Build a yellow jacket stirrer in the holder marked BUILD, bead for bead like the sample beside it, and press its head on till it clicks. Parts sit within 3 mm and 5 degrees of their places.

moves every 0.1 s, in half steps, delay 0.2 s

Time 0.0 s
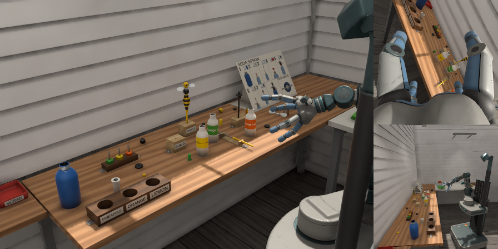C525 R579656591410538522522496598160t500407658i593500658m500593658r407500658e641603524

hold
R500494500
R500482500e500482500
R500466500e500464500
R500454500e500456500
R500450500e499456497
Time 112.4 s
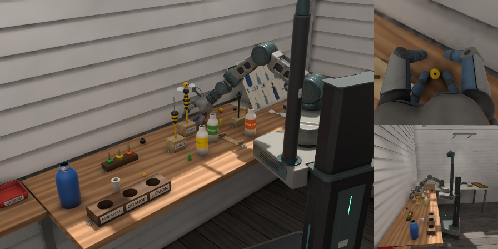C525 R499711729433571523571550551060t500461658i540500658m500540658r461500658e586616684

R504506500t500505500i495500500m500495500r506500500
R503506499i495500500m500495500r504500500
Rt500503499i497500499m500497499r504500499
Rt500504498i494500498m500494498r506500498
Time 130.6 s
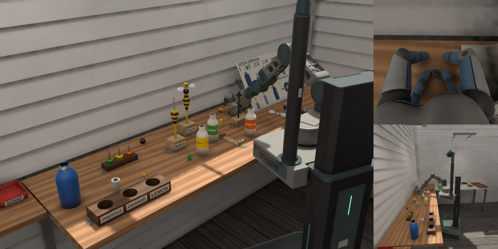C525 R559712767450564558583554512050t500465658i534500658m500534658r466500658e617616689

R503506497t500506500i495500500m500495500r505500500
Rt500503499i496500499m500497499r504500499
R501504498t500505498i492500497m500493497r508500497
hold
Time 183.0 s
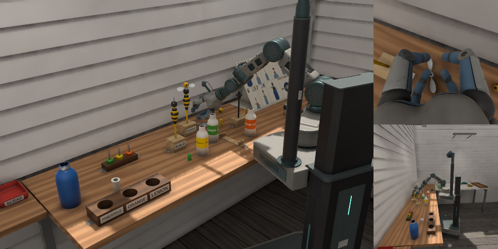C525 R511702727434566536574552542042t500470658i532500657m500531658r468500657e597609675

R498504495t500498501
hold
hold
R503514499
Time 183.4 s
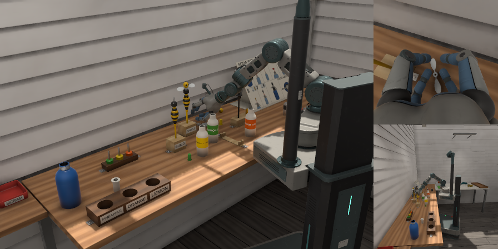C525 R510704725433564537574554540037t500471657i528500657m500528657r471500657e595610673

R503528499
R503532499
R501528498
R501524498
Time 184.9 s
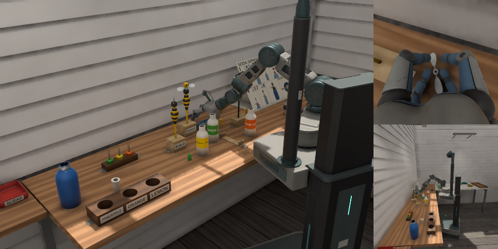C525 R510713724433564537574554540035t500473657i528500657m500527657r473500657e592615676

R503504499t500503500i496500500m500497500r503500501
Rt500503500i496500500r503500501
Rt500501499i498500499m500498499r501500499
Ri499500499m500498499
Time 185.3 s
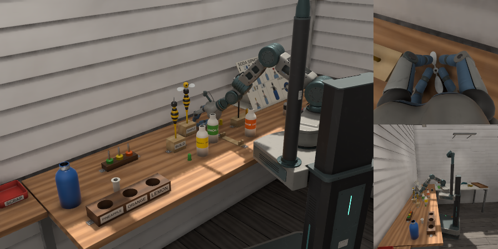C525 R511714724433564537574554540025t500478657i523500657m500522657r478500657e592615676

hold
Rm500498499
hold
hold
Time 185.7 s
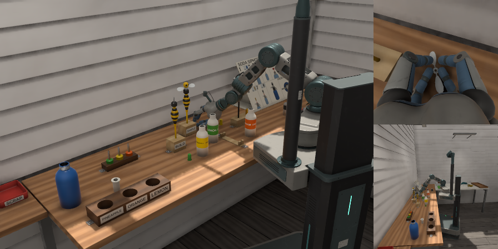C525 R511714724433564537574554540024t500479656i521500656m500522657r478500656e592616676

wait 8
R500498500
R500492500
R500482500r501500500
R500474500
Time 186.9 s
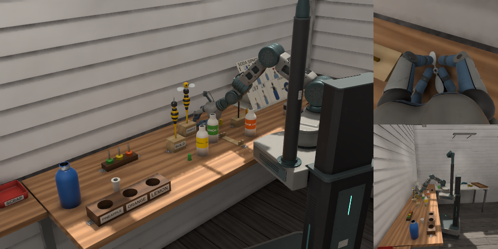C525 R511714724433564537574554540024t500479656i521500656m500521657r477500656e592615676

R500464500e517482488
R500458500e519482487
R499470502
R500490500
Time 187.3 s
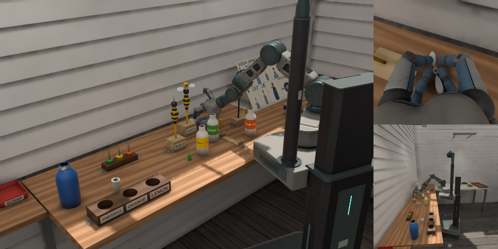C525 R511709724433565537574554540023t500479656i521500656m500521657r477500657e594612674

hold
R500500500
hold
hold
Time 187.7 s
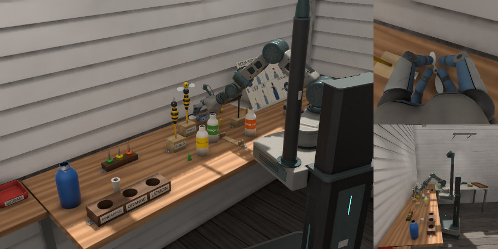C525 R511705724433564537574554540023t500479656i521500656m500521657r477500657e596611673

hold
hold
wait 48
R508468497500496500500
R519436493500492500500
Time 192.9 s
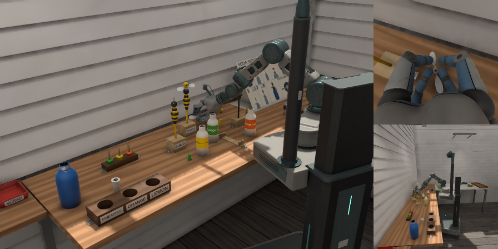C525 R511705724433564537574554540023t500479656i521500656m500521657r477500657e596611673

R535416485500486500500
R547414479500480500500
R554410478500476500500
R554410474498474499500
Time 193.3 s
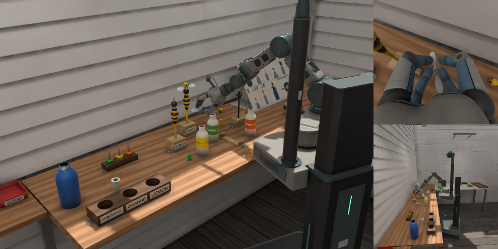C525 R516692722431564532571554545023t500479656i521500656m500521657r477500657e603604670

R547412464498472499500
R536418450498470499500
R509440432499468502500
R482462417500468500500
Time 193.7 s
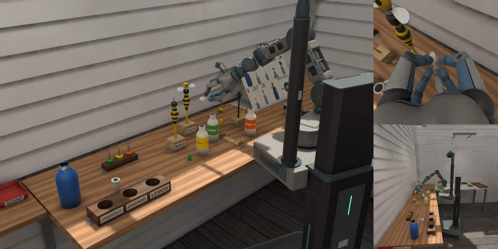C525 R526673714426565519561554558023t500479656i521500656m500521657r477500657e619594665

R455472414498468499500
R440468418498470499500
R432462428498470499500e466506507
R427458434500470500500e459510512
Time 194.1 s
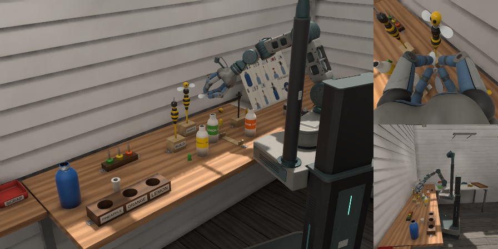C525 R521664697424565501547554570023t500479656i521500656m500521657r477500657e623590661

R425454438499470502500e453510516
R423450441499470502500e448510518
R424450444500472500500
R424450444500474500500
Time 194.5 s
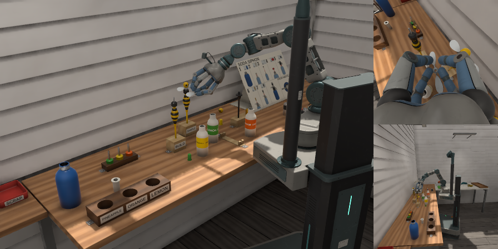C525 R505654682425564484530554579023t500479656i521500656m500521657r477500657e615591662

R424452444499476502500
R431458445499480502500
R445480447500484500500
R460502451500488500500
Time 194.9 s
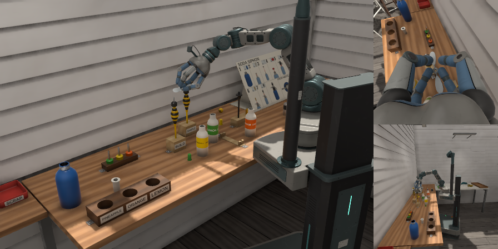C525 R489644670429564470515554583023t500479656i521500656m500521657r477500657e601593666

R476514461
R485514471
R493508481
R499504493
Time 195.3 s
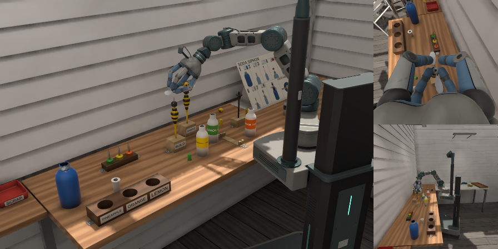C525 R482644660432565466509554584023t500479656i521500656m500521657r477500657e592595666

hold
hold
hold
hold
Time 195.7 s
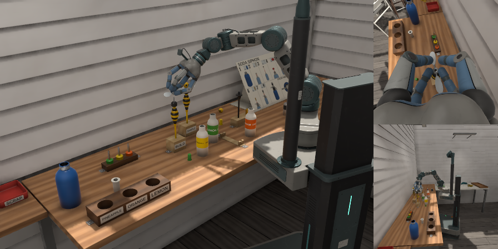C525 R481645659432565466509554584023t500479656i521500656m500521657r477500657e591595665

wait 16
R498506499500498500500
R496510498500496500500
R496510498500496500500
R500508500
R501508498
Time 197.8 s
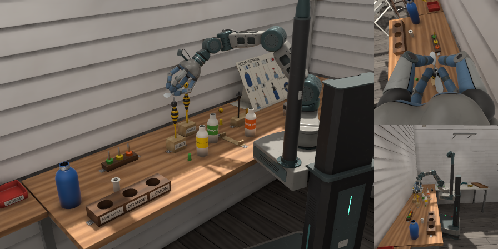C525 R481646658432565465508554584023t500479656i521500656m500521657r477500657e591595666

R501510498
R500512500
R499514502
R500518500
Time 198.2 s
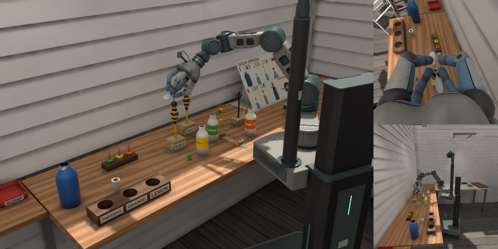C525 R481648658433565464507554584023t500479656i521500656m500521657r477500657e590596666

R500520500
R502516501
R502510501
hold
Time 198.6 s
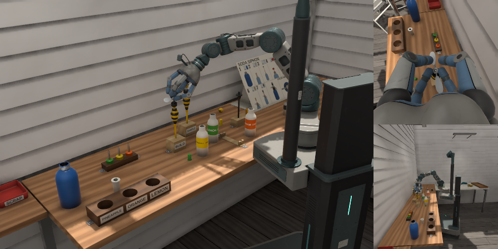C525 R481652658432565464507554584023t500479656i521500656m500521657r477500657e590596666

hold
hold
R500500500
hold
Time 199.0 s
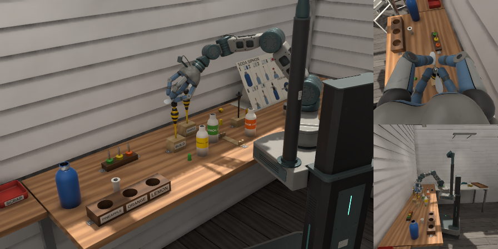C525 R481653658432565464507554584023t500479656i521500656m500521657r477500657e590597666

hold
R496496498
R495492498t500498501i502500500m500501500r499500500
R495494498t500494501i506500501m500506500r495500500
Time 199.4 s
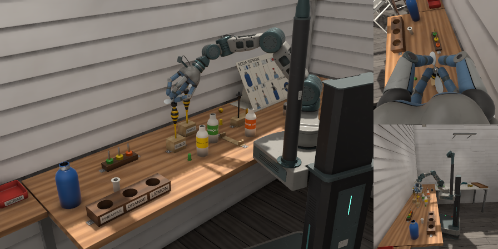C525 R481653658433565464507554584023t500479656i521500656m500521657r477500657e590597666

Rt500491501i509500501m500509501r493500501
Ri508500501m500508501r493500501
hold
Rt500498500r498500500
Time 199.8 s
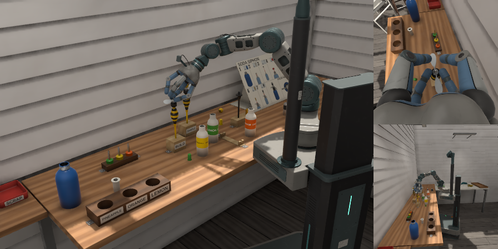C525 R480652658433565464507554584036t500472657i527500657m500527657r472500657e589597666

hold
Rm500501500
R501498498
R505478502
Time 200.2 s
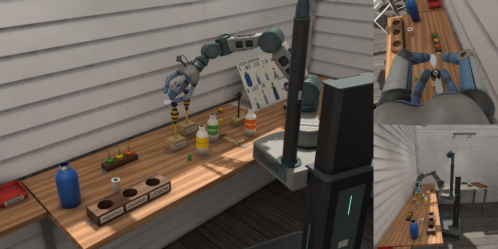C525 R480652658432565464507554584042t500469657i531500657m500530658r469500657e589597666

R513452506e513494501
R540458523502500496500e531492503
R574488540503500493500t500502500i498500500m500497500r502500500
R593512553505500489500t500503499i495500498m500494498r505500498
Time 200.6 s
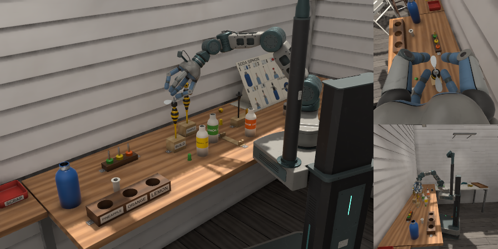C525 R482646659433565464507554584043t500469657i531500657m500531658r469500657e591596666

R596520554508498486500t500501500i499500500m500498500r501500500
R594520555509498484500t500504499i493500498m500493498r506500498
R591520561507500484500t500500501i501500501m500501501r499500501
R585516569508500482500t500503499i495500498m500494498r505500498
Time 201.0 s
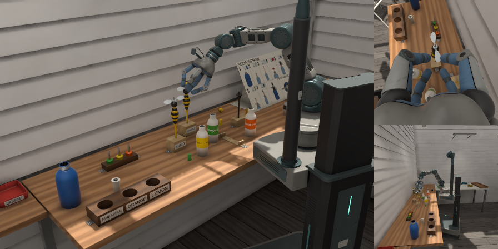C525 R501649670438572468511549587037t500471657i528500657m500527657r472500657e602593667

R580514576508498482500t500499501i502500501m500503501r498500501
R575510582508500482500e517512530
R571508587511500481500t500499501
R564506591511500481500r499500501
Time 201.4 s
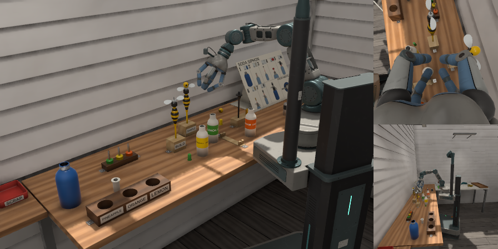C525 R520652685447580472517542589034t500472657i526500656m500525656r474500656e610592669

R557504594509498480500
R550510597510500478500
R545518599512500479500
R537528598511500481500
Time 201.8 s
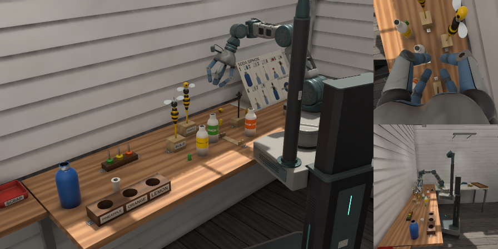C525 R534653705459589478522532592037t500472658i528500657m500528657r472500657e610594677

R530538599509500480500
R522550598509500480500
R514558594511500481500
R510564590513500482500
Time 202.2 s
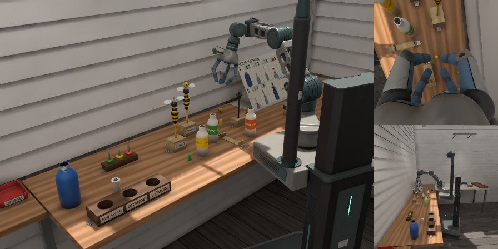C525 R542660726472595485526523594037t500472658i528500657m500528657r472500657e604599689

R504570588513500482500
R497574584510500483500
R493576583509500484500
R494578581511500485500
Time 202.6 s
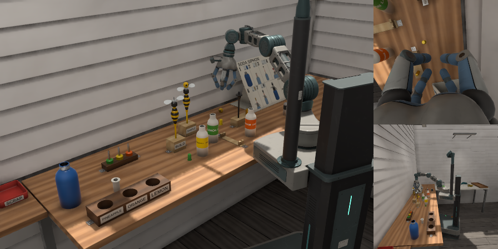C525 R545674745485599491528512595037t500472658i528500657m500528657r472500657e597611699

R494580581511500485500
R494578567510500487500
R491572549509500491500
R496560529507500494500
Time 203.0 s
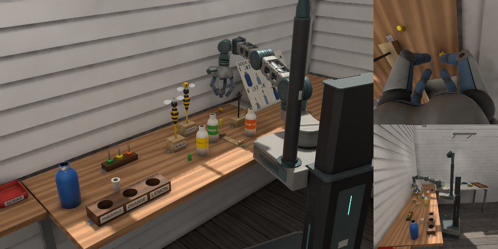C525 R545691762496600497529504596037t500472658i528500657m500528657r472500657e588628708

R496550514504500495500
R497534503
hold
R500502500
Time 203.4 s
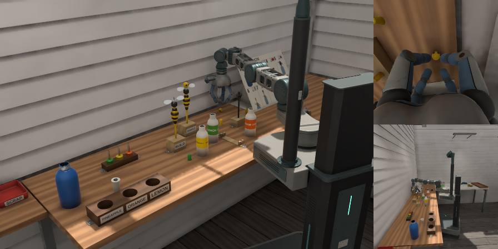C525 R545703767500600499528501596037t500472658i528500657m500528657r472500657e583645710

hold
hold
R500500500
hold
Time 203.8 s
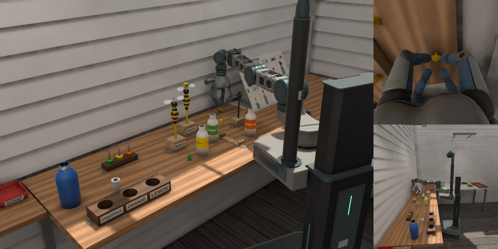C525 R544704767500600500529500596037t500472658i528500657m500528657r472500657e583648710

hold
Re508500497
hold
Re508498493
hold
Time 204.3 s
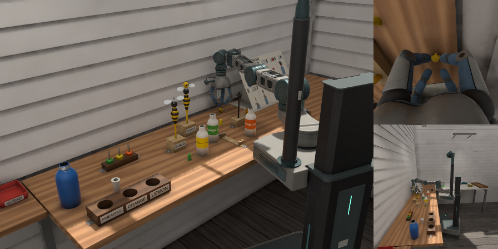C525 R544704767500600500529500596037t500472658i528500657m500528657r472500657e583648710

Re501502487
R499512502
R498526499
R498536499
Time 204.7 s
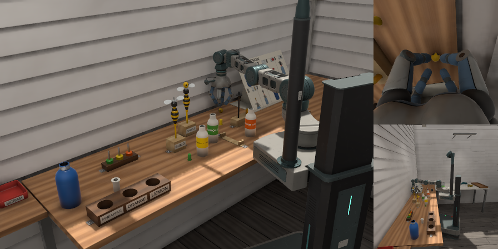C525 R544704767500600500529500596037t500472658i528500657m500528657r472500657e584648708

R500538500
R500532500e495516487
R500526500e493502486
R501516498e497502492
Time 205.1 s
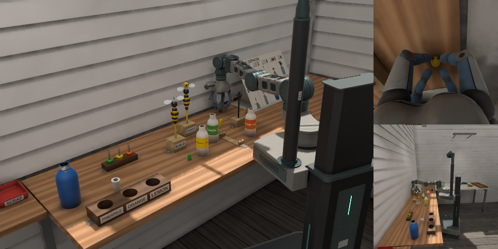C525 R544712767500600500529500596037t500472658i528500657m500528657r472500657e584655708

R502512501e499500497
R500506500e500494496
Re499492497
hold
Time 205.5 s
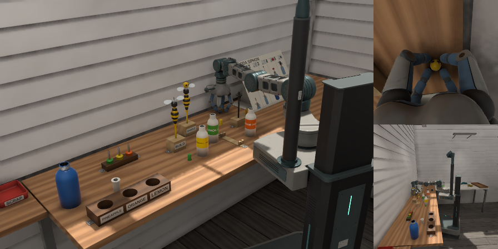C525 R545715767500600500529500596037t500472658i528500657m500528657r472500657e583655706

R500500500t500503500i498500500m500498500r502500500
Rt500506500i496500500m500495500r505500500
hold
Rt500506500i496500500m500495500r505500500
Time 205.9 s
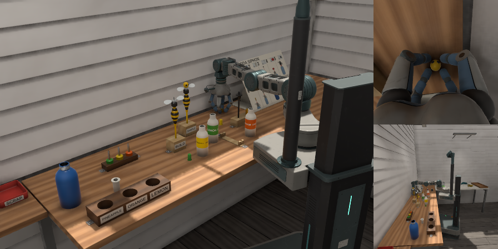C525 R544715767500600500529500596035t500473658i527500657m500527657r473500657e583654706

Rt500505500i496500500m500495500r505500500
Ri496500500m500495500r505500500
Rt500501499i496500500m500499500
Rt500505497i495500498m500494497r506500497
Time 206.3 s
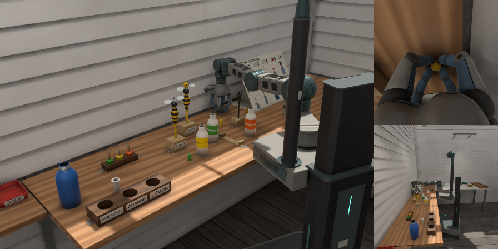C525 R544715767500600500529500596023t500480658i522500657m500522658r478500658e582654706

Rt500509496i490500495m500488494r511500494
Rt500511495i487500493m500484492r515500492
Rt500508497i489500495m500487494r512500494
Ri491500495r511500495
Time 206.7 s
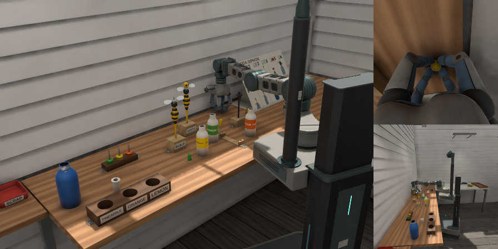C525 R544715767500600500529500596021t500481657i520500657m500521657r480500657e582654706

hold
hold
R500498500
R500494500e503490499
R500484500
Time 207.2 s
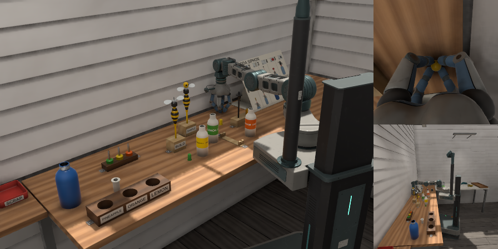C525 R544715767500600500529500596021t500481657i520500656m500521657r480500657e582654706

R500474500e504464500
R500462500
R501454498
R500464500
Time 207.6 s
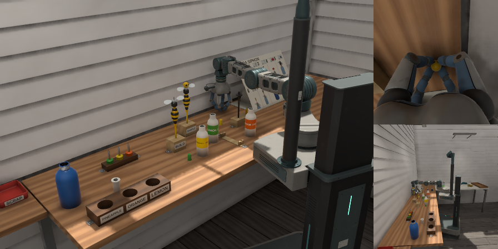C525 R544712767500600500529500596021t500481657i520500656m500521657r480500657e583650706

R500484500e501472498
Re503478499
hold
hold
